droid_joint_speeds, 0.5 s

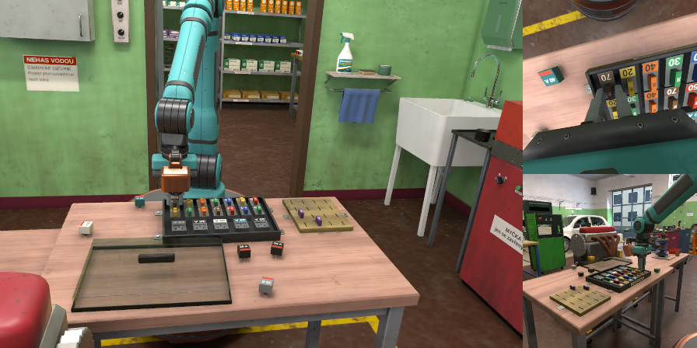R joints 40 -5 130 0 54 -13, 422 -305 40, 0 0 -100, 45 89 0, 19. Camera 1367 -803 532, -72 60 -36, 62 78 7

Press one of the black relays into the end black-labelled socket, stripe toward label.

[-0.04, 0.00, -0.09, 0.00, 0.09, 0.13, 0.80]
